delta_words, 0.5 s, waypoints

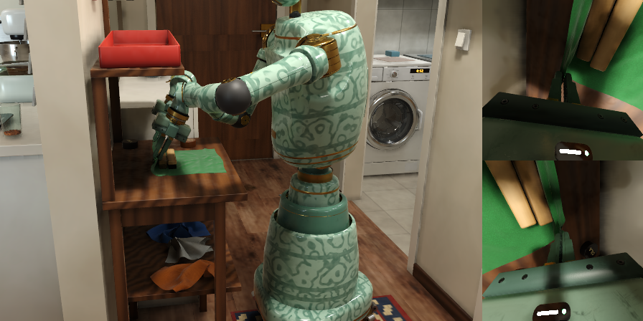R -291 481 1707, -45 89 -10, -87 -46 -16, 2. L -257 480 1507, -46 89 -7, 87 46 17, 6. Base. Camera 1324, 0 31 95, 100 0 0

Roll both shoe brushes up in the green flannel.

R right 18 down 5 away 4 tipnear 2 tipleft 10 close 2 L right 20 down 6 away 3 tipnear 2 tipleft 10 close 1 B500500500
